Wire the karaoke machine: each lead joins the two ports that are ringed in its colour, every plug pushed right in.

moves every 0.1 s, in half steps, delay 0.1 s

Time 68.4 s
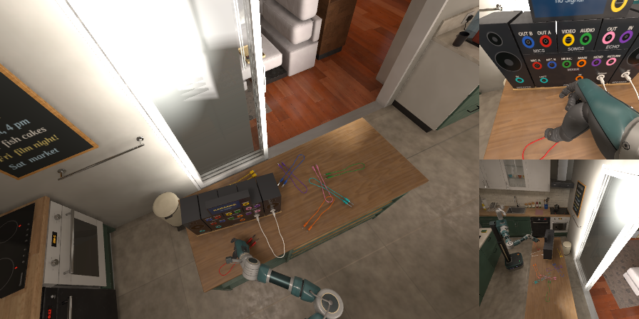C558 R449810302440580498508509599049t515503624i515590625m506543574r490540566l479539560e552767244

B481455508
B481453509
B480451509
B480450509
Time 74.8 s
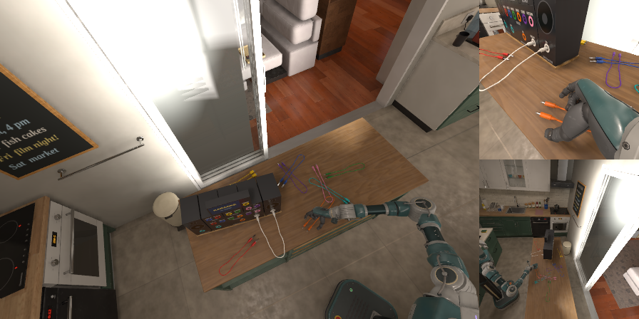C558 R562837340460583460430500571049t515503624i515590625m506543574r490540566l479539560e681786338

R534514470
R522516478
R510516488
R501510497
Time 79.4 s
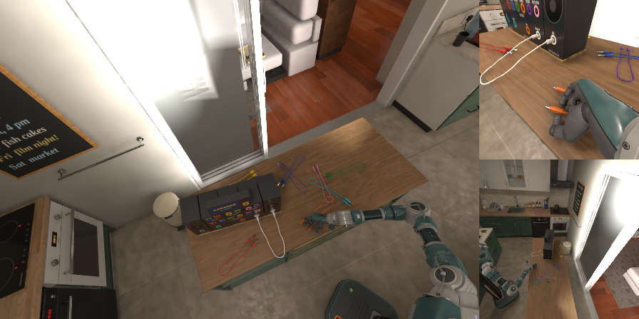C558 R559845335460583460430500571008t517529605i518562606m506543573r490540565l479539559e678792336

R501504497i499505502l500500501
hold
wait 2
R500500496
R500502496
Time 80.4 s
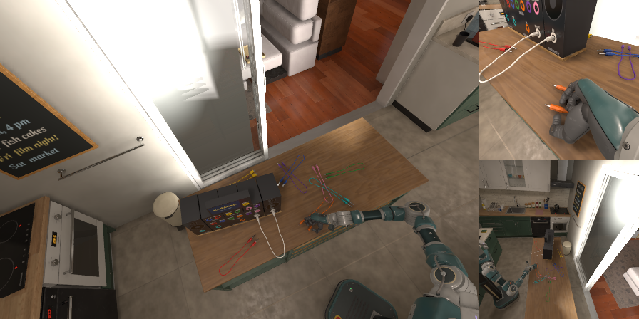C558 R559847335460583460430500571012t517527606i517566608m506543574r490540566l479539560e677793336

R501498497
hold
hold
hold
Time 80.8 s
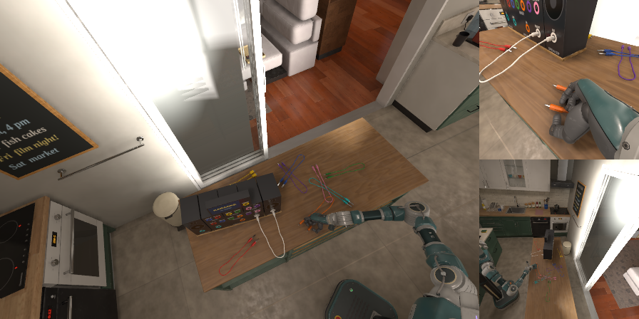C558 R559846335460583460430500571012t517527606i517566608m506543574r490540566l479539560e677793336

hold
hold
Rt500501500i500499500
Rt500505500i500495500
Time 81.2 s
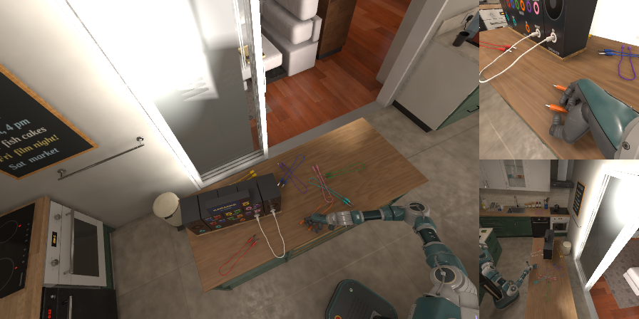C558 R559846335460583460430500571012t517527606i517566608m506543574r490540566l479539560e677793336

hold
Ri500495500
Rt500502500i500495500
Ri500495500
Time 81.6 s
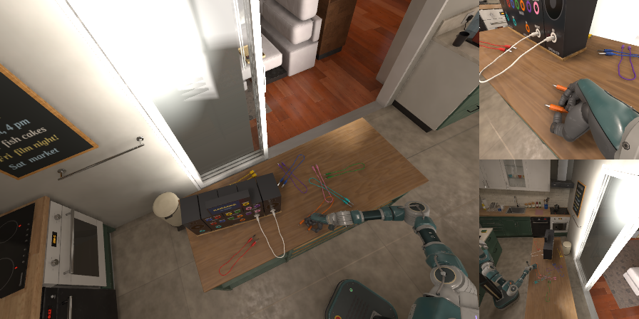C558 R559846335460583460430500571006t517532606i518562608m506543574r490540566l479539560e677793336

Rt500502500i501495500
Rt500503500i501495500
R501500497t500501500i500499500
R501502497t500502498i500497498m500500499r500500499l500500499
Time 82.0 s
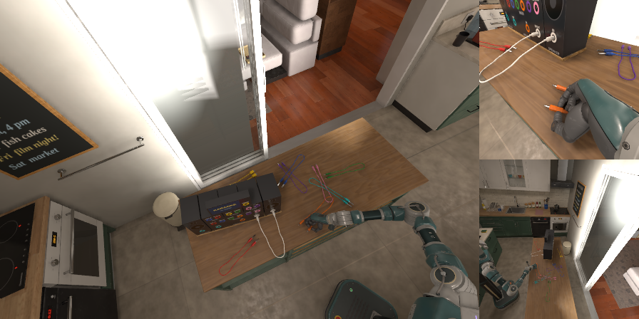C558 R559846335460583460430500571001t517534607i519557609m506543574r490540566l479539560e677793336

R501506497t501505497i501494496m500500497r500500497l500500497
R501506497t501507496i502492495l501500497
R500508496t501508496m500500497r500500497
Rm500500497r500500497l501501497
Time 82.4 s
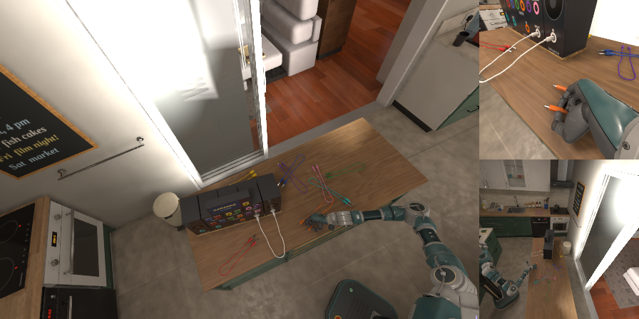C558 R559847335460583461430500571000t518534606i519556608m506543572r490540564l479539557e677793336

R502506495m500500497
Rm500500497r500500497l500500498
Rm500500497r500500497l500500498
hold
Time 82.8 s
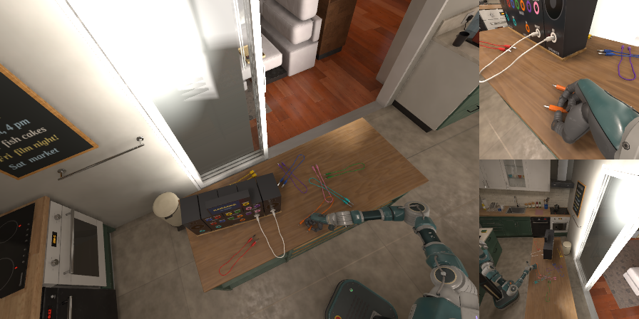C558 R559847336460583461429500571000t518535606i520556608m506543568r490540561l479540554e677794336

Rm500500497r500501497l500501498
hold
hold
R501498497t501509496i501490495m500501498r500501499l500501499
Rt501511494i502488492
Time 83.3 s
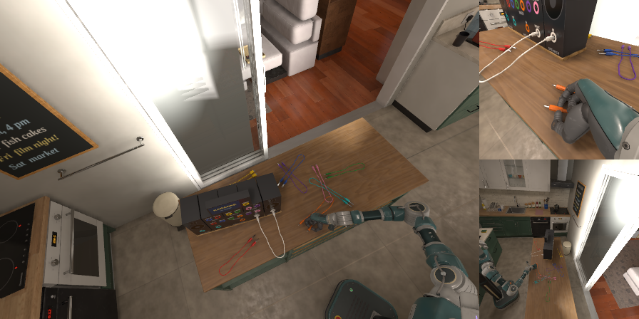C558 R559847335460583460430500571000t518535605i520556608m506543564r490541557l479541552e677794336

R500488496t501512494i502487492m500501499r499501499
R502476495t501510495i502489494r499501499
R504458500500502504500t500506498i501493497
R507442505499506507500r500501499
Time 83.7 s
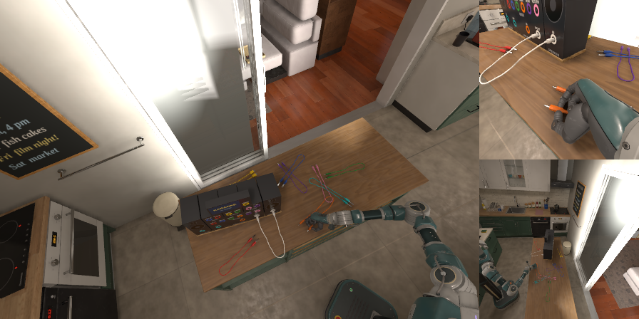C558 R559844335460583460430500571000t518535606i519556608m506545563r490542556l478542551e678793336

R511422512498510510500
R515408517497512513500
R520396521496514515500
R521390523496514518500
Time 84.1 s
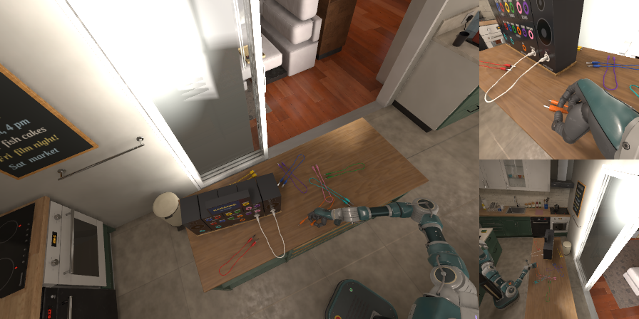C558 R561828339451579462435496576001t517534606i519556608m506545563r490543556l478542551e683787337

R522386525496516518500
R522386525496516518500
R521386523496516518500
R521388523496516518500
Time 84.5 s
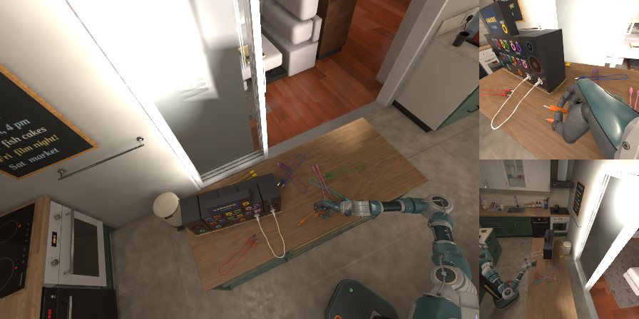C558 R565804345438571466445491583001t517535606i519556608m506545563r490543556l478542551e691778338

R522388525494516519500
R522388525494516519500
R521386523496516518500
R521388523496516518500
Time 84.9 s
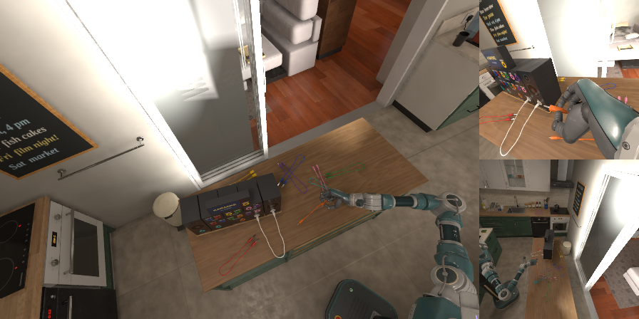C558 R569781351426561472456488589001t517535606i519556608m506545563r490543556l478542551e697769337

R521388523496516518500
R521388523496516518500
R521386523496516518500
R521388523496516518500
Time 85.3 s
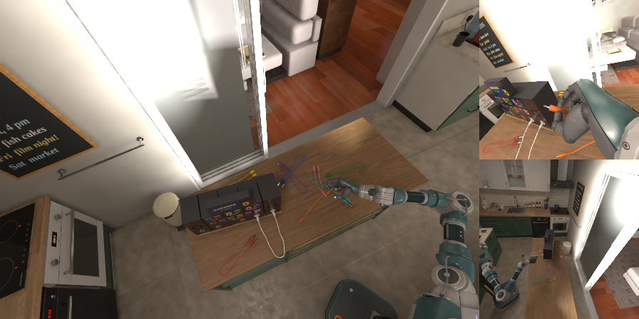C558 R573758356416550479468487594001t517535606i519556608m506545563r490543556l478542551e700764336

R521388523496516518500
R518388522496516518500
R518388522496518520500t501507497i501492496e475500513
R518390522496518518500t502509496i502491495e465494515
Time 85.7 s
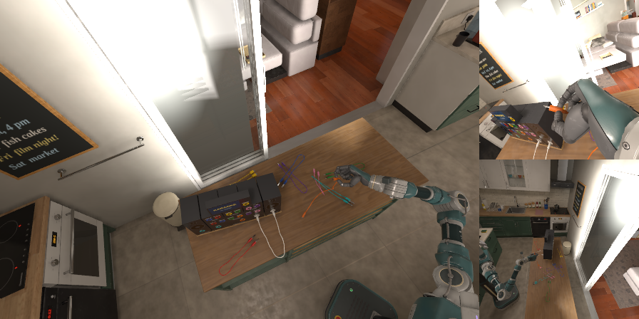C558 R577735362409539487481487597001t517535606i519556608m506545563r490543556l478542551e697763338

R521388523496516518500t501510495i502490494e457494517
R520388521496516518500t501507497i502493496
R520390521496516518500
R518388522496516518500i501493496
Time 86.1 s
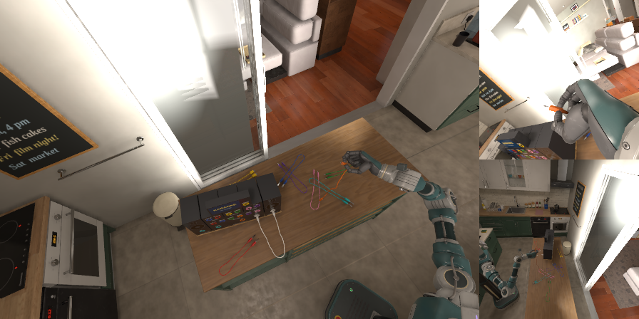C558 R580712368404526498495489599001t517534606i519556608m506545563r490543556l478542551e688762342

R518388522496518518500
R520388521496518518500i501492495
R519390520496518520500t501509496i502491495
R520390521496516520500t501510495i502490494
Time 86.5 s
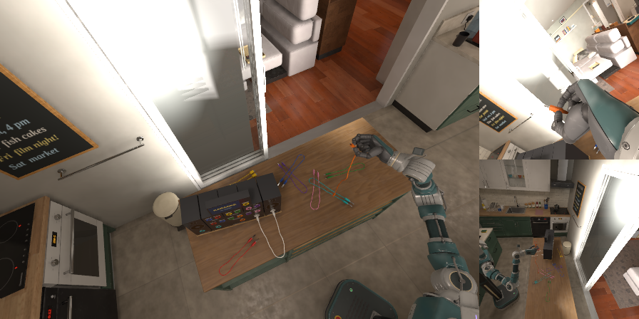C558 R584689374401514509507492599001t517534606i519555608m506545563r490543556l478542551e674757345

R520390521496516518500t501512494i502488493
R518390522496516518500t502513493i503487492
R516398519497516517500t502515492i503486491
R514410515498514514500
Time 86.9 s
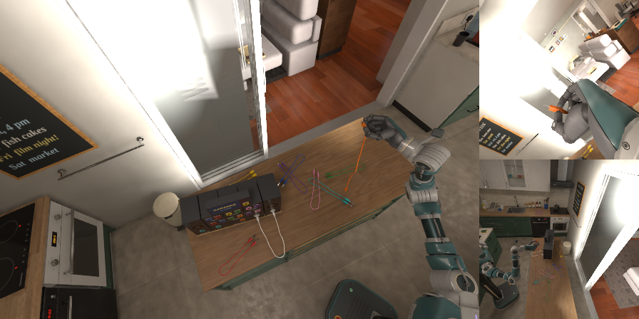C558 R588666380402502519519497598000t517535606i519555608m506545563r490543556l478542551e661745345

R512434510498512510500
R507458505497508508500i503486490
R503480501
hold
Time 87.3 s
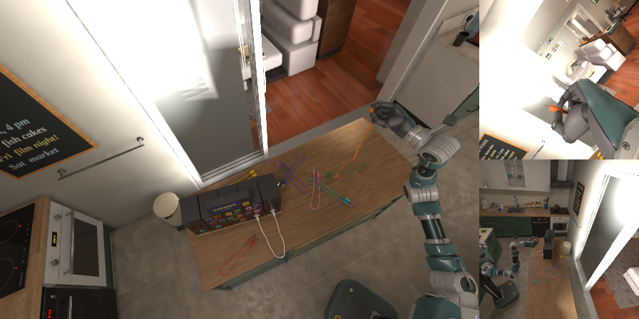C558 R590654383403496526526500597000t517535606i519555608m506545563r490543556l478542551e655735343

hold
Rt501513493i502487491
Rt501508496i501491495
Rt501506497i501493496
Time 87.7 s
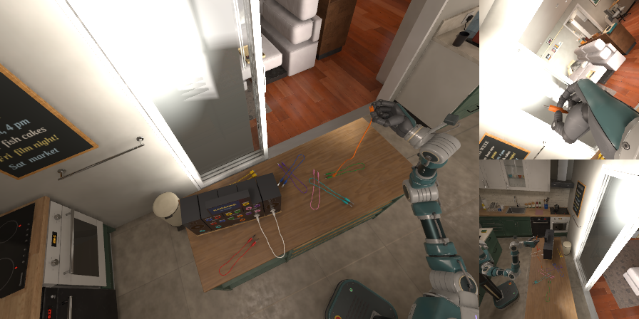C558 R590653383404496526526500597000t517535606i520555608m506545563r490543556l478542551e655735343

hold
R501498493
hold
hold
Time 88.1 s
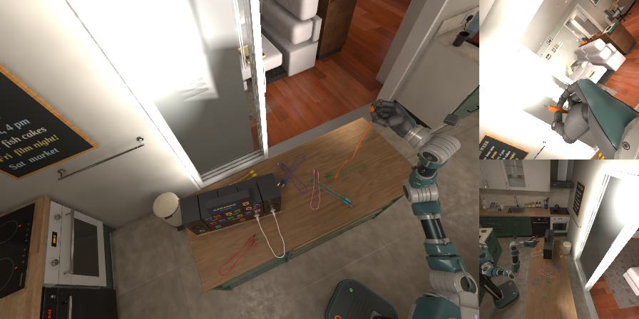C558 R590653383404496526526500597001t517534606i520555609m506545563r490543556l478542551e655735343

hold
hold
hold
hold
